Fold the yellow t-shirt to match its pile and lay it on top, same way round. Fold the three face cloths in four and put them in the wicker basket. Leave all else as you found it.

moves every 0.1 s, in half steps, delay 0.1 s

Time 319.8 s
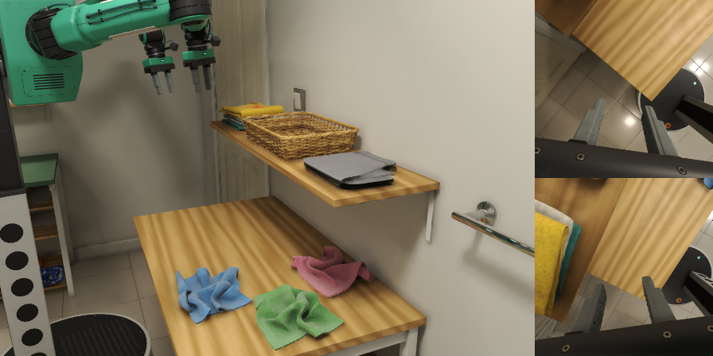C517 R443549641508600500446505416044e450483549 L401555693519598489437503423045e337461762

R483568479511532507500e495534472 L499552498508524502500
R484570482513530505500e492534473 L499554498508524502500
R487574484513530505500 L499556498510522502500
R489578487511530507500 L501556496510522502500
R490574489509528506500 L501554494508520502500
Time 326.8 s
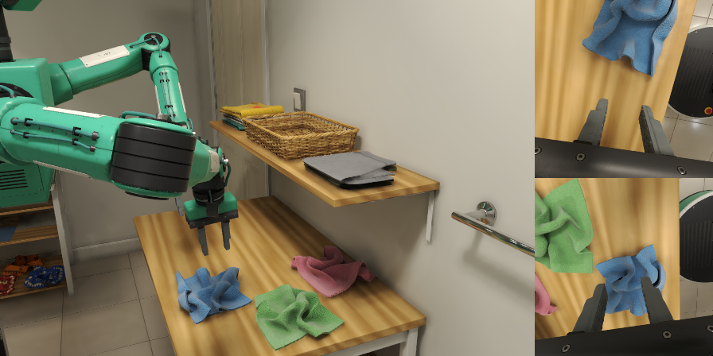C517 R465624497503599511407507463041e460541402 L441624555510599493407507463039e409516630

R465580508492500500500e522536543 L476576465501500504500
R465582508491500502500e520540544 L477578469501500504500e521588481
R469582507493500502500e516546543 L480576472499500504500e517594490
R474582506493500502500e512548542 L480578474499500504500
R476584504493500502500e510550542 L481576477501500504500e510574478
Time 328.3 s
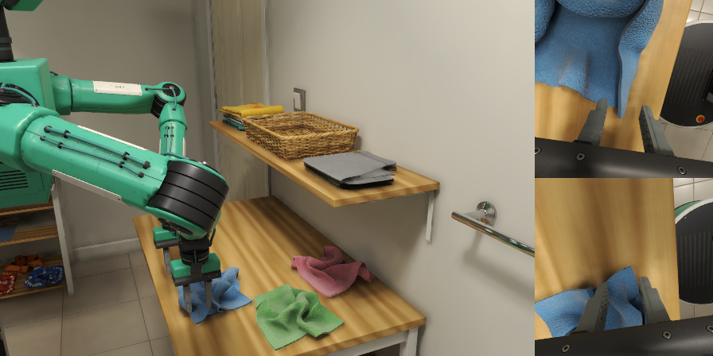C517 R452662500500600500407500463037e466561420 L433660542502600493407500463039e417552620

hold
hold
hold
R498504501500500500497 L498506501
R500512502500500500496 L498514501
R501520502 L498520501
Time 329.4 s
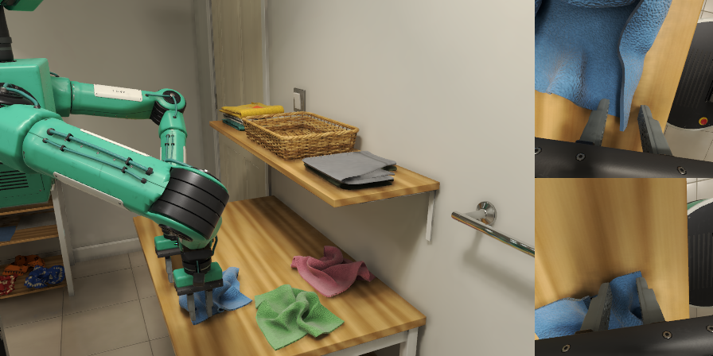C517 R453670500500600500407500463030e466565422 L433667542502600493407499463036e417557619

R500508502 L498508501e492520506
L500502502
hold
R498508500
hold
hold
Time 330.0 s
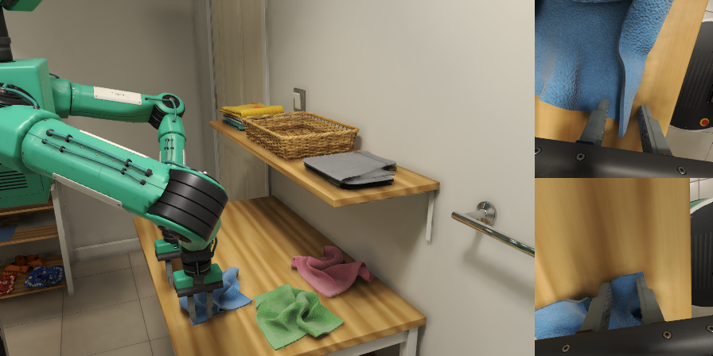C517 R453670501501600501407501463030e466566422 L433669542502600493407499463036e416560619

L498498500
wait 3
R500506500498500501495 L498498501500500498495
R501506502498500501490 L498498501500500498489
R503506503 L498496501500500500500
R500506500500500500497 L496496499500500500495
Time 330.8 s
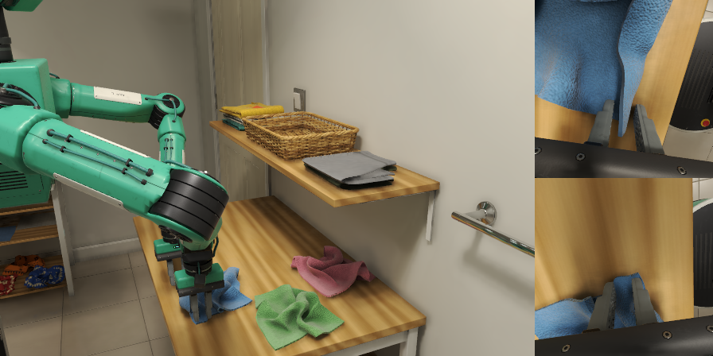C517 R454670501500600500407500463020e466565422 L433669542503600493407500463025e416560619

R502506500500500500500 L496496499
R500506500498500501495 L496496499500500500494
R501506502
R502506500500500500496 L498498501500500500496
R502506500
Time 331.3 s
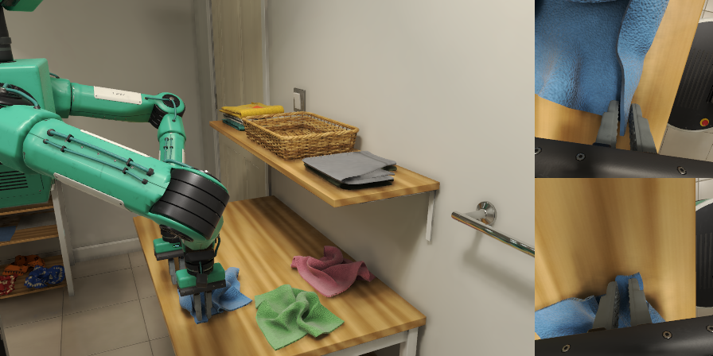C517 R455670501500600500407500463009e466565423 L433668542503600494407500463009e416560619

R502506500500500500495 L498500500500500500495
L498500500500500500495
hold
R500506500
hold
L498498500500500500490
hold
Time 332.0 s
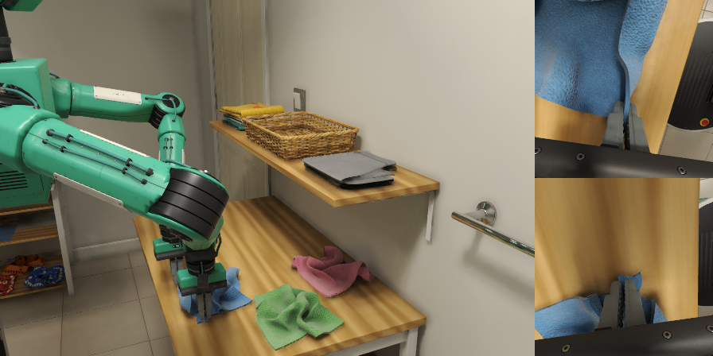C517 R455670502500600501407500463004e466565423 L433668542503600494407500463003e416560619

hold
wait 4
R498480500 L499476504
R497454497502502500500 L500452506
R494438499e501466480 L500440506
R492432498504500501500e500462482 L499440506
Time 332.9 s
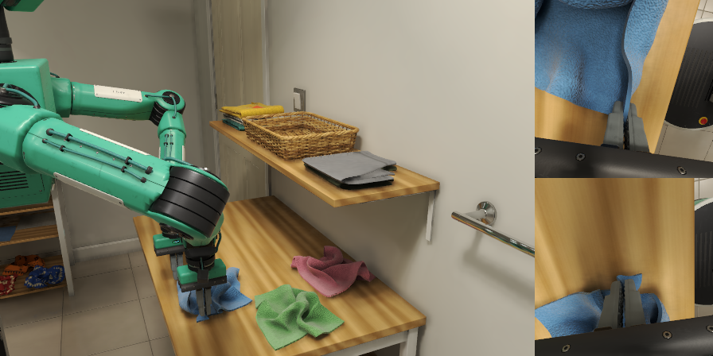C517 R455666501500600501407500463004e466563421 L433663542503600494407500463003e416557621

R492432500e500462482 L500440510
R492434500503500503500 L501440513
R493436502503500503500 L500440515
R491436502503500503500 L500440516e491452520
R491436504 L498438518
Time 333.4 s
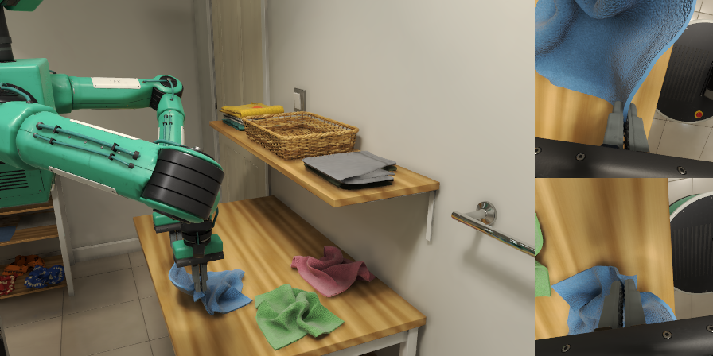C517 R454648501498600504407500464004e465554414 L433648545503600494407500463003e414545626

R491440504502500500500 L498442518
R493462502502500500500 L497464512
L499486506
hold
hold
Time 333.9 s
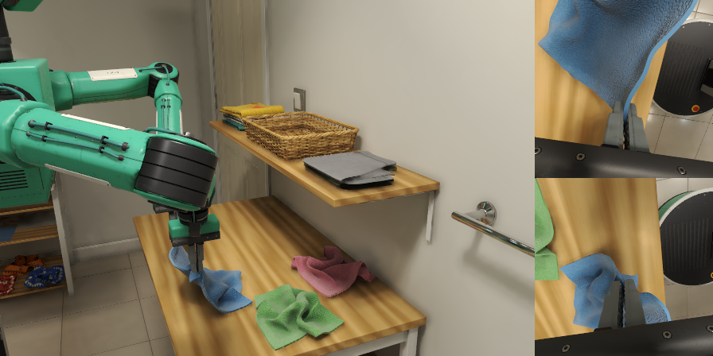C517 R453637501498600506407500463004e465549411 L433636548503600494407500463003e412537630

R498498501
hold
hold
R496498501 L496500501
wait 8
R497466503 L496468509
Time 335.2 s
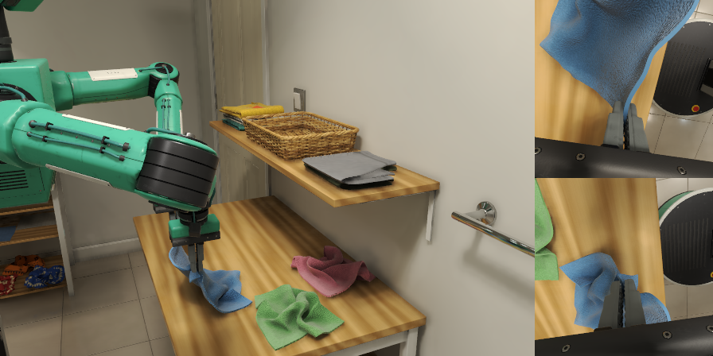C517 R453637501498600506407500463004e465549411 L433637548503600494407500463003e412537630

R494436507e502468500 L496438517
R491424512e505460505 L492426525
R488430516e506464508 L489430528
R489436520 L486436530
R488442524 L486442532
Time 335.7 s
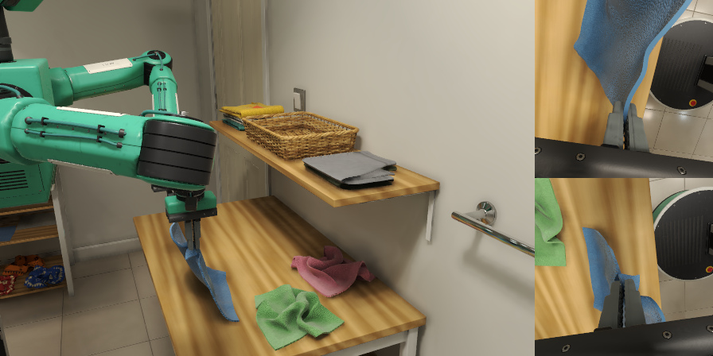C517 R451621504498600506407500463004e465541411 L432621553503600494407500463003e407527636

R485448525 L481448534e461464534
R483450527 L479450536e459464531
R478454530 L474454539e454470536
R473456534 L471458542e449476539
R469460542 L468460546e442478543
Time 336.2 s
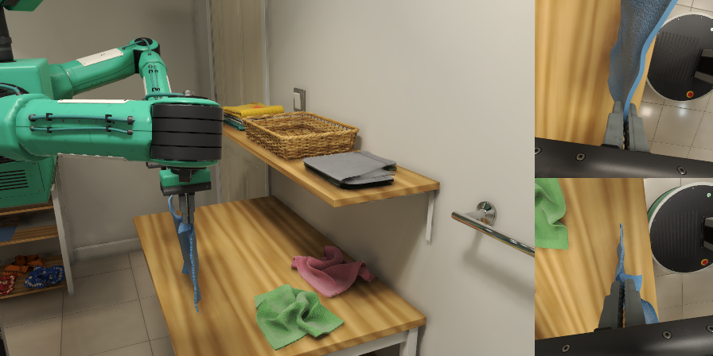C517 R447608511498600506407500463004e468535417 L427608563503600494407500463003e396517645

R466462545 L463462549e436480544
R461464550 L460466552e429484546
R456468553 L455468555e423490545
R453472556 L453472556e416494547
R455476555 L453478554e418502541
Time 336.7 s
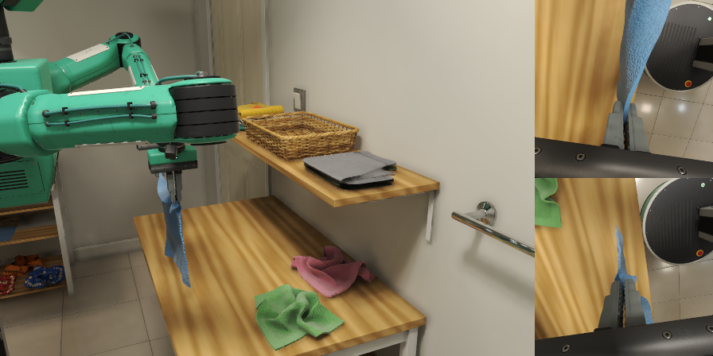C517 R438599524498600506407500463004e473530433 L417599577503600493407500463003e377512657

R471486534 L471486534e449500524
L489494512
hold
R501500494
hold
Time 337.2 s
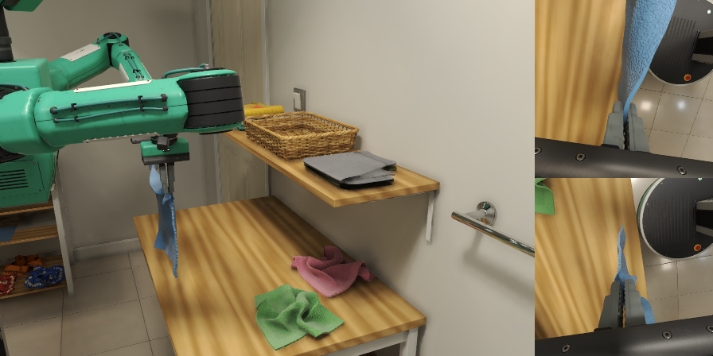C517 R433597530498600506407500463004e474528443 L412597583502600494407500463003e366512662

hold
hold
hold
hold
hold
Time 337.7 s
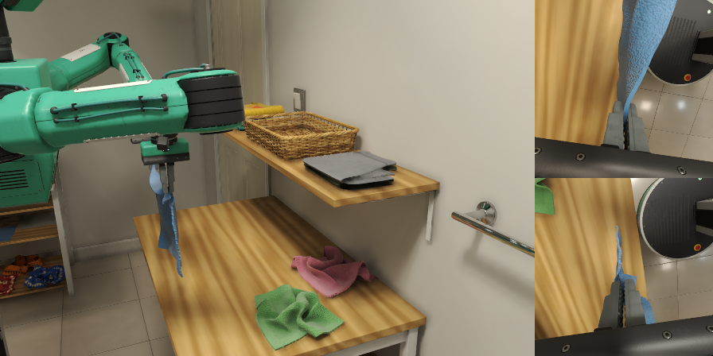C517 R433597530498600506407500463004e475528444 L412597583502600494407500463003e366512662

hold
hold
hold
hold
hold
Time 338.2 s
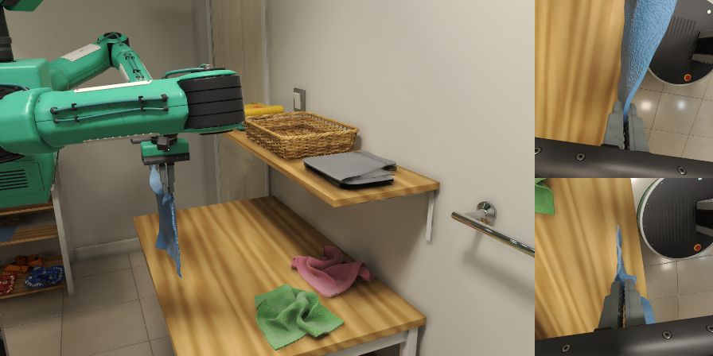C517 R433597530498600506407500463004e474528444 L412597583502600494407500463003e366512662

hold
hold
hold
hold
hold
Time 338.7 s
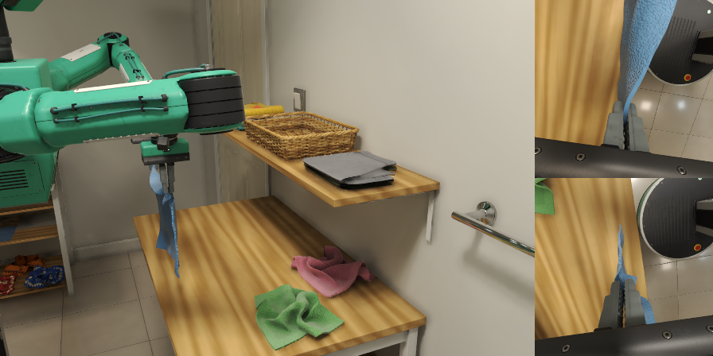C517 R433597530498600506407500463004e474528444 L412597583502600494407500463003e366512662

hold
hold
hold
hold
hold
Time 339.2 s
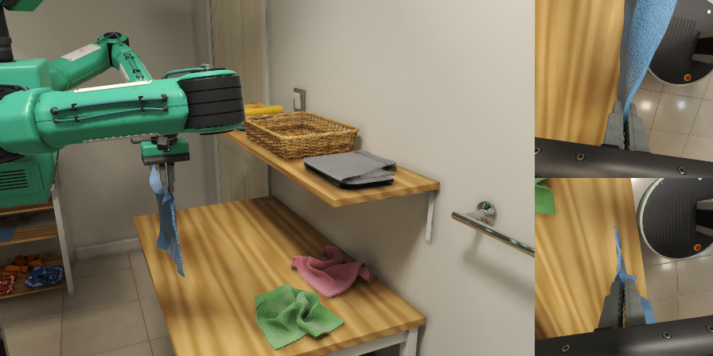C517 R433597530498600506407500463004e474528444 L412597583502600494407500463003e366512662

hold
hold
hold
hold
hold
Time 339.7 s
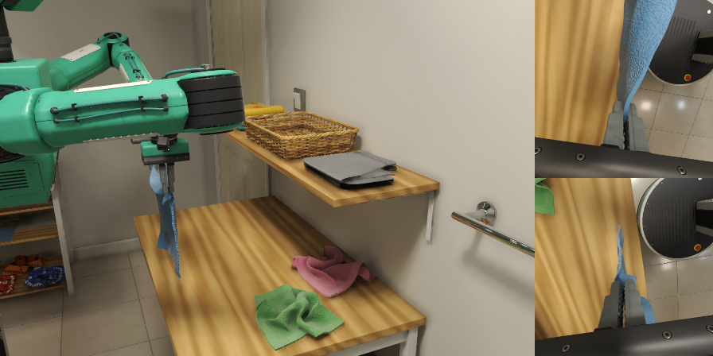C517 R433597530498600506407500463004e474528444 L412597583502600494407500463003e366512662

hold
hold
hold
hold
hold
